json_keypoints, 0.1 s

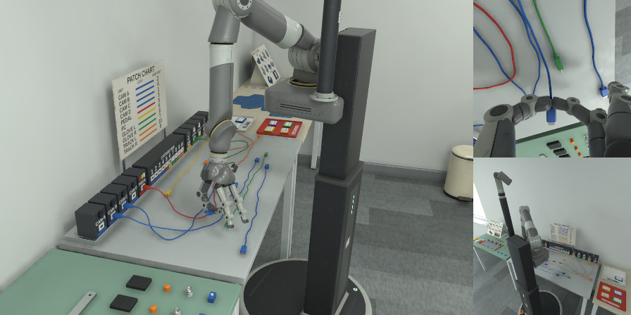R 184 447 71, -3 20 -98, -98 18 7, 0, tips 0 -13 158, 30 108 170, 0 8 160, -30 99 175. Base. Camera -506 1521 820, 45 -80 -40, -87 -50 1
{"arm": {"points": [187.6, 422.7, 188.0, 193.7, 445.2, 69.9, 174.1, 448.8, 71.2], "thumb": [0.0, -13.0, 157.7], "index": [30.3, 107.9, 170.2], "middle": [0.0, 8.3, 160.1], "ring": [-30.3, 98.6, 174.9]}, "base": [0.0, 0.0, 0.000]}

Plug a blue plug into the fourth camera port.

{"arm": {"points": [171.3, 480.4, 193.2, 180.2, 505.0, 75.7, 161.0, 510.3, 77.1], "thumb": [0.0, -8.5, 155.2], "index": [30.3, 103.8, 172.2], "middle": [0.0, 0.5, 155.3], "ring": [-30.3, 96.4, 175.2]}, "base": [0.1, 0.0, 0.000]}
